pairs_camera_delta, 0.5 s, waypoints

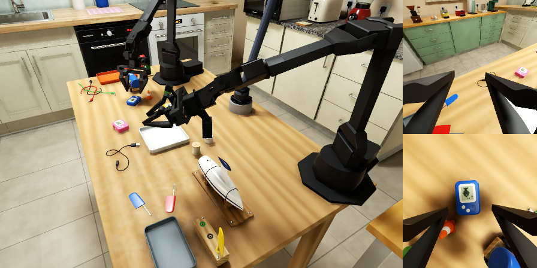R -307 -201 1103, -7 92 39, -95 -19 26, 66. L -131 -39 615, -89 38 24, 1 -52 85, 46. Camera 553, 0 -80 -60

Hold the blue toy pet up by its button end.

R: position x=+0 y=+1 z=+2 rotation rx=+0.3 ry=+0.0 rz=-0.1 | L: position x=-113 y=+44 z=+103 rotation rx=+5.0 ry=+3.3 rz=-17.1
